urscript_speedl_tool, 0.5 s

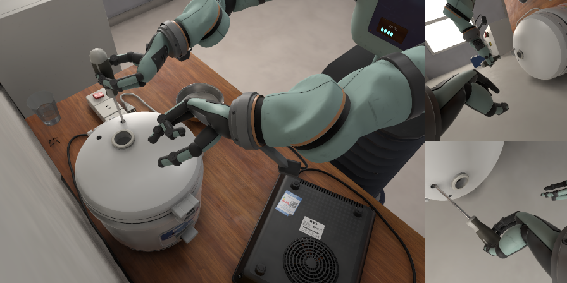R -184 384 436, -100 8 -1, 2 8 -100, 23, tips 14 21 104, 19 57 105, 6 56 105. L -66 351 248, -81 47 -36, 41 0 -91, 15, tips 13 -20 104, 13 -59 105, 5 -37 62. Camera 778, 1 80 59, 100 -1 0

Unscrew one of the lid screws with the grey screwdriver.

speedl(in_tool([-0.001, 0.023, -0.003, 1.43, 0.03, 0.03]), a=5) # right
rq_move(228) # right
set_thumb([0.000, 0.000, 0.000]) # right
set_index([0.000, 0.000, 0.000]) # right
set_middle([0.000, 0.000, 0.000]) # right
speedl(in_tool([0.000, 0.003, 0.000, 0.00, 0.00, 0.00]), a=5) # left
rq_move(207) # left
set_thumb([0.000, 0.000, 0.000]) # left
set_index([0.000, 0.000, 0.000]) # left
set_middle([0.000, 0.000, 0.000]) # left
